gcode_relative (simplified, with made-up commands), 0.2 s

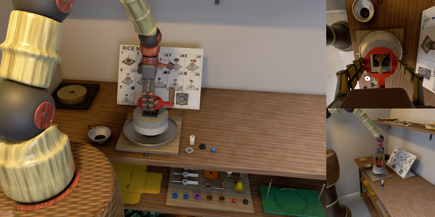R 592 -296 174, 0 1 -100, 98 -22 -1, 105. Base. Camera -502 -225 840, 84 -9 -54, -11 -99 1

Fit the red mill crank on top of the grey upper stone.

G91 G1 X0.1 Y0.4 Z-18.0 A0.0 B0.0 C0.0 S95.3
